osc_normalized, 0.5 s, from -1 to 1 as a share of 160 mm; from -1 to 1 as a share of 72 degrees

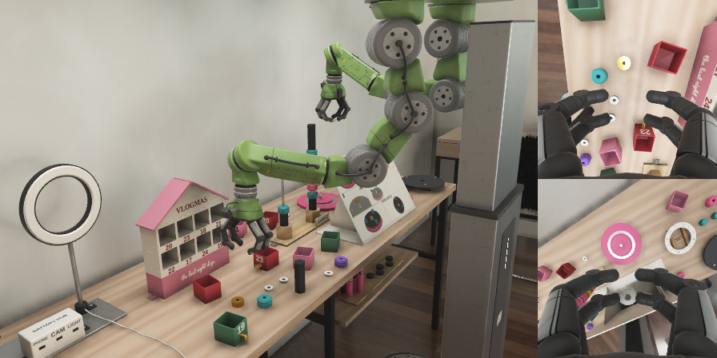R 540 -275 351, 10 -5 -99, -46 -89 0, 19, tips 18 -17 131, 18 17 131, -18 19 131, -18 -18 131. L 367 450 131, -1 11 -99, 100 6 0, 46, tips 18 31 131, 18 -31 130, -18 -31 131, -18 31 131. Base. Camera -413 1283 674, 61 -74 -29, -78 -63 -4

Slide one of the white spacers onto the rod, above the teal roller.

[0.038, 0.808, 0.336, -0.001, -0.001, 0.143, 0.70, 0.000, 0.000, 0.000, 0.000, 0.000, 0.000, 0.000, -0.006, -0.007, 0.000, 0.010, -0.007, 0.000, 0.002, -0.001, 0.000, 0.000, 0.000, 0.27, 0.000, 0.000, 0.000, 0.000, 0.000, 0.000, 0.000, 0.000, 0.000, 0.000, 0.000, 0.000, 0.000, 0.000, 0.000]
